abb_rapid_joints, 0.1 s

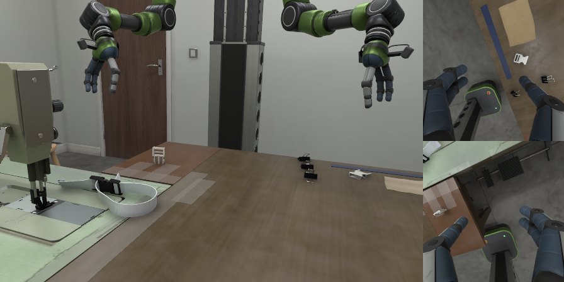R joints 8 15 75 42 -75 88, 620 -218 197, 21 -1 -98, -27 -96 -5, 90, tips 0 -54 146, 12 53 147, -12 53 147. L joints 47 13 79 32 -77 100, 458 565 196, -3 16 -99, 89 -45 -10, 91, tips 0 55 146, 12 -53 147, -12 -53 147. Torso joints 844. Camera 1416 436 280, -91 -33 -24, -35 94 3
T_ROB_R: MoveAbsJ [7.7,14.9,74.6,42.4,-74.7,87.9], vmax, fine, tool0;
T_ROB_R: g_MoveTo 90.4;
T_ROB_R: Set_thumb [0.0,-54.5,145.8];
T_ROB_R: Set_index [11.5,53.0,146.9];
T_ROB_R: Set_middle [-11.5,53.0,146.9];
T_ROB_L: MoveAbsJ [46.8,13.2,78.9,32.0,-77.0,100.0], vmax, fine, tool0;
T_ROB_L: g_MoveTo 90.7;
T_ROB_L: Set_thumb [0.0,54.6,145.8];
T_ROB_L: Set_index [11.5,-53.2,146.9];
T_ROB_L: Set_middle [-11.5,-53.2,146.9];
Set_torso [844.5];

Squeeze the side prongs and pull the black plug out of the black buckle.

T_ROB_R: MoveAbsJ [5.9,13.4,74.3,42.9,-71.0,79.9], vmax, fine, tool0;
T_ROB_R: g_MoveTo 70.7;
T_ROB_R: Set_thumb [0.0,-43.5,145.8];
T_ROB_R: Set_index [11.5,42.0,146.9];
T_ROB_R: Set_middle [-11.5,42.0,146.9];
T_ROB_L: MoveAbsJ [42.8,12.8,78.3,30.5,-81.1,85.1], vmax, fine, tool0;
T_ROB_L: g_MoveTo 71.9;
T_ROB_L: Set_thumb [0.0,43.6,145.8];
T_ROB_L: Set_index [11.5,-42.2,146.9];
T_ROB_L: Set_middle [-11.5,-42.2,146.9];
